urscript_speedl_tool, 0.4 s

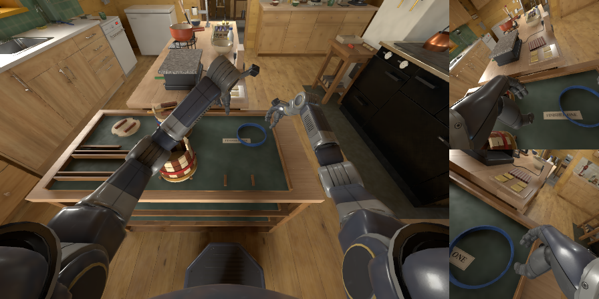R 237 533 599, -23 97 -3, -8 1 100, 42, tips 15 18 124, 24 75 125, 7 75 125, -10 40 66, -22 39 59. L -1 374 515, 15 98 11, 37 5 -93, 41, tips 15 -19 125, 24 -75 125, 6 -75 125, -10 -41 66, -21 -39 59. Base. Head 0 52. Camera 617, 0 79 62, 100 0 0

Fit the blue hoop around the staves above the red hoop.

speedl(in_tool([-0.027, 0.006, 0.029, 0.01, 0.06, -0.02]), a=5) # right
rq_move(144) # right
set_thumb([0.000, 0.000, 0.000]) # right
set_index([0.000, 0.000, 0.000]) # right
set_middle([0.000, 0.000, 0.000]) # right
set_ring([0.000, 0.000, 0.000]) # right
set_little([0.000, 0.000, 0.000]) # right
speedl(in_tool([0.129, -0.012, 0.182, -0.08, 0.09, -0.06]), a=5) # left
rq_move(145) # left
set_thumb([0.000, 0.000, 0.000]) # left
set_index([0.000, 0.000, 0.000]) # left
set_middle([0.000, 0.000, 0.000]) # left
set_ring([0.000, 0.000, 0.000]) # left
set_little([0.000, 0.000, 0.000]) # left
set_base([0.000, 0.000, 0.000])
set_head([0.00, 0.00])
